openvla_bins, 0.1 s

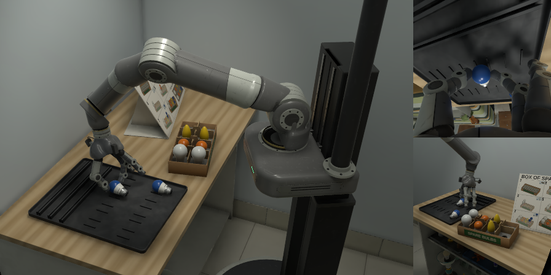R -324 155 1731, 15 92 35, 68 -35 64, 38, tips 0 -33 176, 30 102 173, 0 28 178, -30 105 172. Base. Camera 1160, 3 -83 -56

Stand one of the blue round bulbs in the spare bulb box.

134 116 129 132 120 131 39 128 128 128 128 127 128 128 128 128 128 125 130 128 128 128
